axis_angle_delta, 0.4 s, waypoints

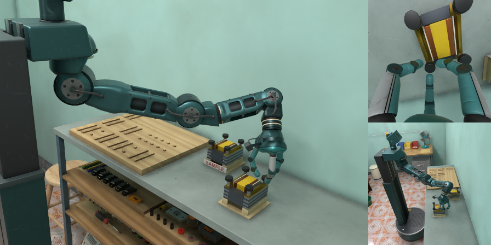R 546 -360 109, 0 0 -100, 63 77 0, 34, tips 0 -25 153, 22 13 153, -22 12 153. Base. Camera -314 -943 665, 61 71 -36, 77 -64 5

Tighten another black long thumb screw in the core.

position: 0.0 0.0 0.5; rotation: 0.53 -0.14 0.84 0.1; gripper: 3.0; thumb: 0.0 0.2 -0.1; index: -0.2 -0.1 0.0; middle: 0.1 -0.1 0.0
base: 0.0 0.0 0.0
